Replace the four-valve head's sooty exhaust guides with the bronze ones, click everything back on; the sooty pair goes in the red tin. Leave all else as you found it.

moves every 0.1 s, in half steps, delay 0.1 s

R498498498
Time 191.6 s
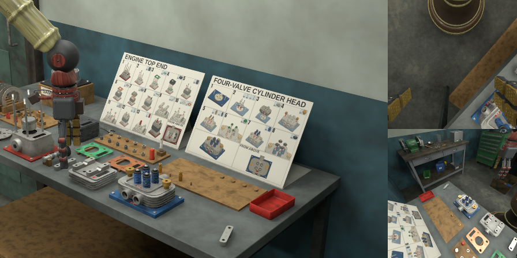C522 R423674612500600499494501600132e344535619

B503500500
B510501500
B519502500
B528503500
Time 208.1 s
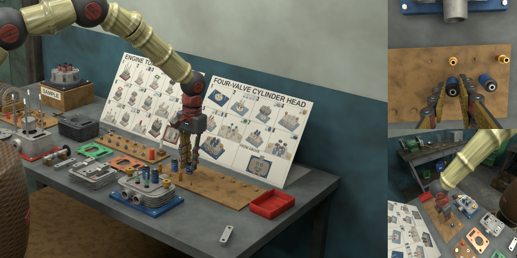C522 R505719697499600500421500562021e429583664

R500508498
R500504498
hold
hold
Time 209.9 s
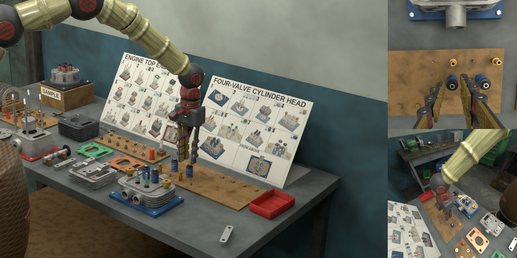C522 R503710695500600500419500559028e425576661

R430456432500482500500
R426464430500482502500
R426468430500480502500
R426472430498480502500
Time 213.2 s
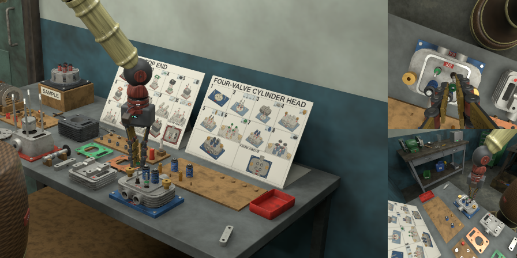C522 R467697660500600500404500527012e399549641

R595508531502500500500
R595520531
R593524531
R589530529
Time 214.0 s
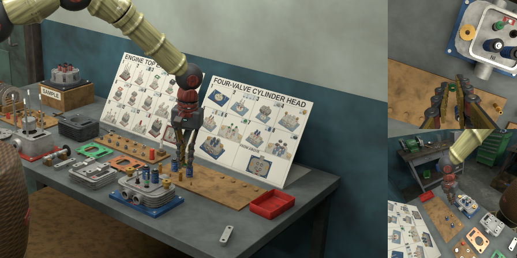C522 R503706672498600500404499527012e424570649

R538566513
R516560505
R504548500
R498534498
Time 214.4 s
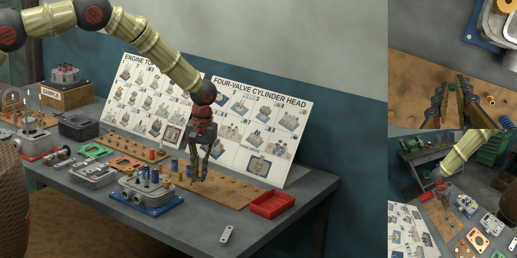C522 R512720676499600500404499527012e433584652

R496524498
R498514498
R498508498
R498502498
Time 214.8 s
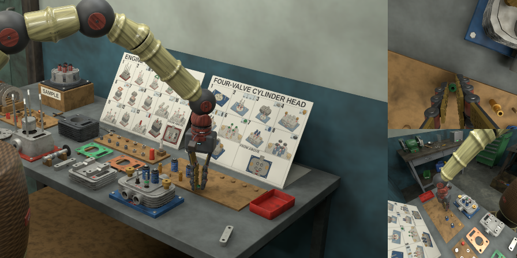C522 R512726676500600500404500527012e435587653

hold
hold
R498502498500500500510
hold
hold
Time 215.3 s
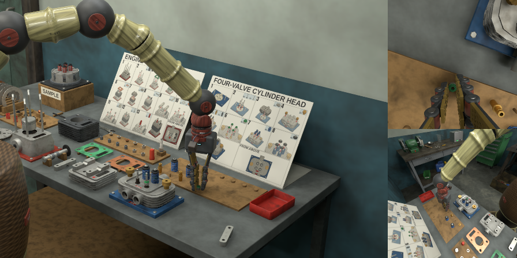C522 R512726676500600500404500527012e435588653

hold
hold
hold
R494494498
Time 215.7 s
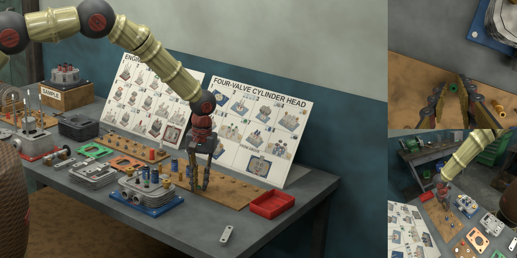C522 R513726676500600500404500527021e435588653

R494484498
R496468498
R498450498
R488436494
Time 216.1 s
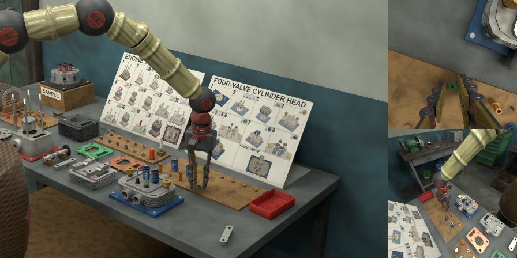C522 R512723676500600500404500527022e434586653

R472426485
R453422472
R431424460
R416434451
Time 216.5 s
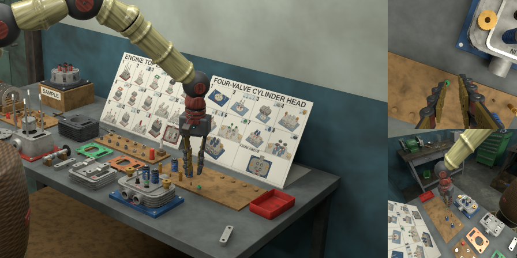C522 R506709672500600500404500527022e427575650

R410442449
R406454447
R402460445
R404480445
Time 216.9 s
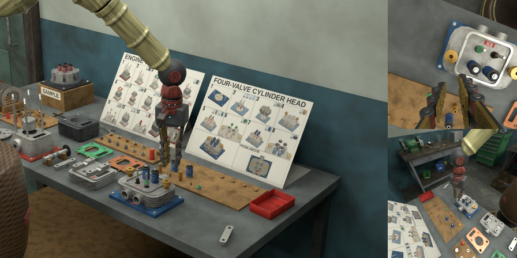C522 R488698662501600501404501527022e413559644

R412502449
R433530462
R467550481
R492556494
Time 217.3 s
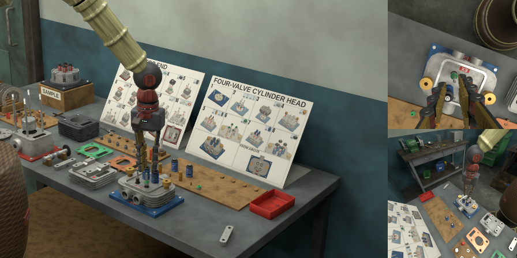C522 R472700654500600501404500527022e403552639

R500548498
R498530498
R496516496
R496506496
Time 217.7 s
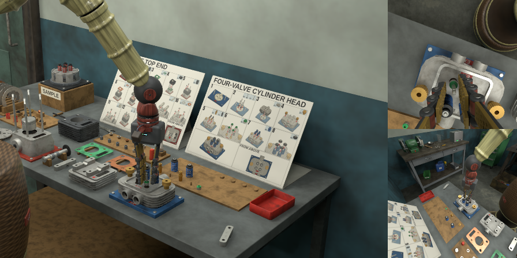C522 R473710654499600500404499527022e408557640

hold
R498498500
hold
hold
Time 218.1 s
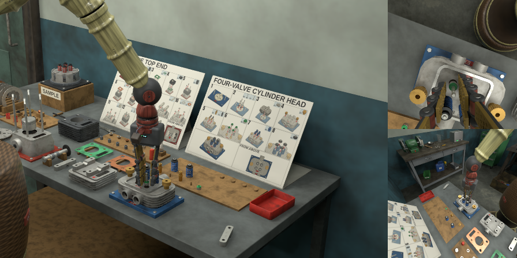C522 R472710654500600500404500527022e409558640

R498496498500500500478
hold
hold
hold
hold
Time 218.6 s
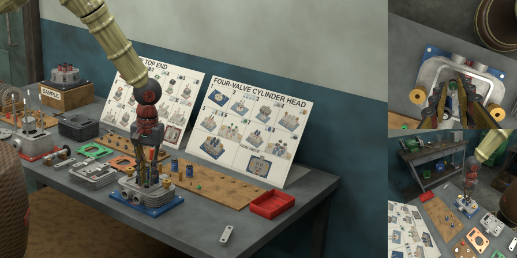C522 R472710654499600500404499527015e409558640

hold
hold
hold
hold
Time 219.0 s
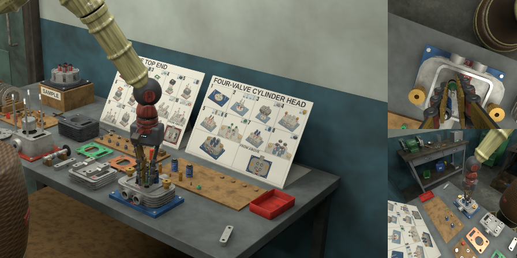C522 R472711654499600500404499527013e409558640

R500492498500500498500
R500488498
R500482498
R500480498
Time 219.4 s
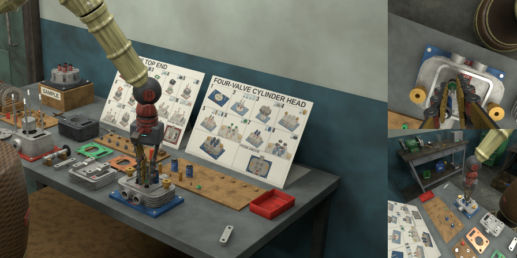C522 R472709654500600500404500527013e408557640

R498474498
R498464498
R498448498
R502442498
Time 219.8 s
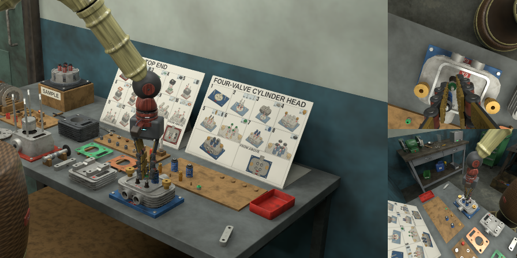C522 R472704654500600500404500527013e406555639

R528450507
R560468516
R587496525
R597520527
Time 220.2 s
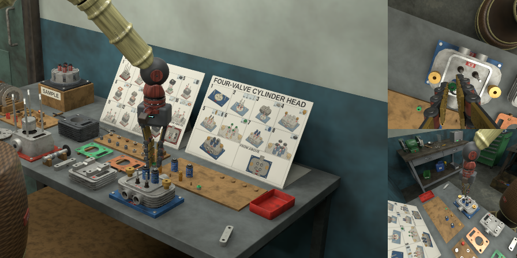C522 R480696656500600500404500527013e405552639

R597536527
R593540527
R589544525
R589548525
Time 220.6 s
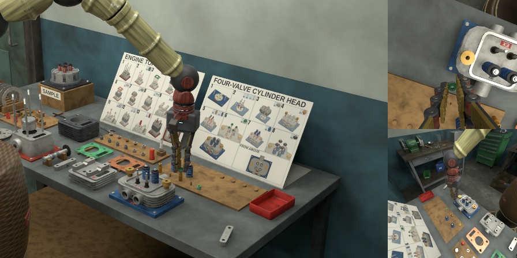C522 R500704662499600500404499527013e420564643

R587554525
R581560525
R563560518
R544554511
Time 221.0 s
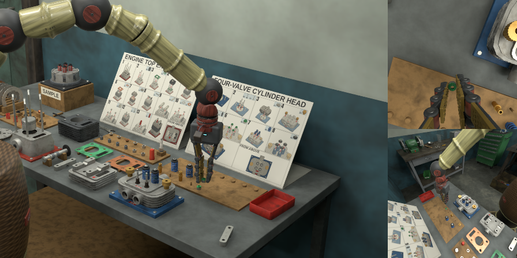C522 R518716667499600499404499527013e433581647

R520542505
R504530500
R498518498
R496512498
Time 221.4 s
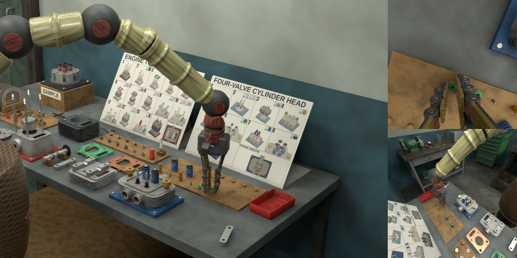C522 R522724668500600500404500527013e439591648

R498508500
R498506500
R498502498
hold
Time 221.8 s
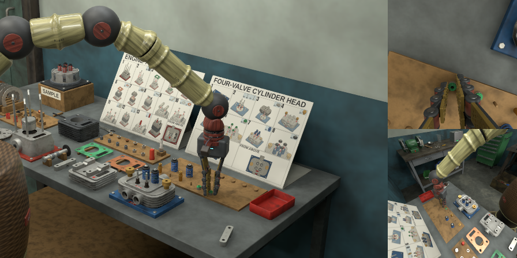C522 R522726668500600500404500527013e439592649

hold
R498502498500500500510
R498502498500500500509
hold
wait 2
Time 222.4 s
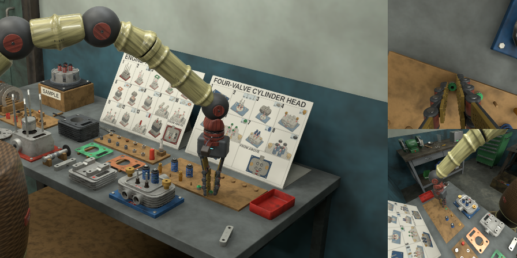C522 R522726668500600500404500527015e440593649

hold
R496496498
R496490498
R496480498
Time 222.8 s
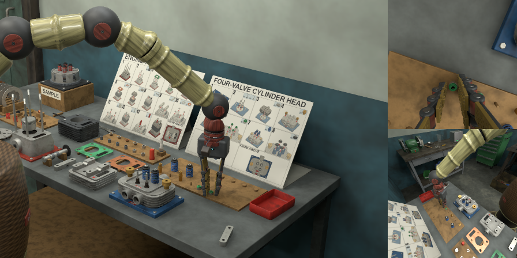C522 R522726668500600500404500527022e439593649

R498466498
R490452498
R480438495
R456428493
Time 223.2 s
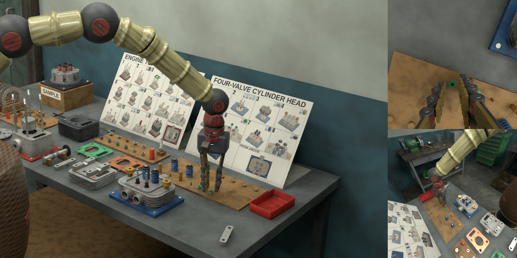C522 R522721668500600500404500527022e438589648

R428424488
R404428485
R395436483
R389448480
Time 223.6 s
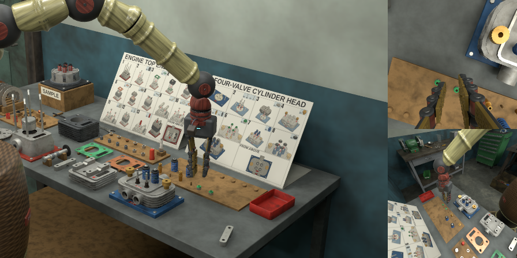C522 R509707666501600500404501527022e427572646

R387456480
R385464480
R383470480
R383486482
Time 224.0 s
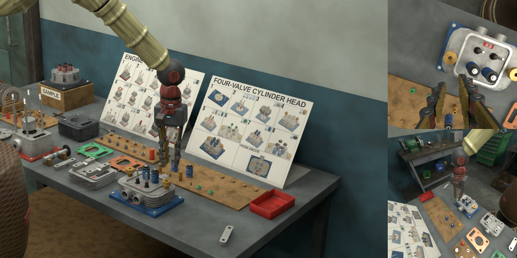C522 R487698663501600500404501527022e410557643

R391506482
R416534485
R458554493
R488560498
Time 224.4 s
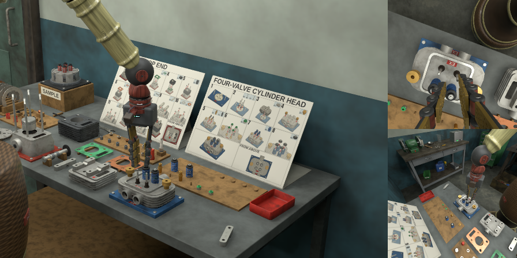C522 R466699660501600500404501527022e399550641

R502550498
R500532496
R496518496
R496506498
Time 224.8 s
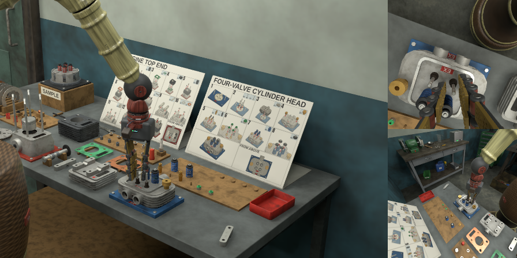C522 R465710659500600500404500527022e404556643

hold
hold
R498498498
hold
R498498498500500500478
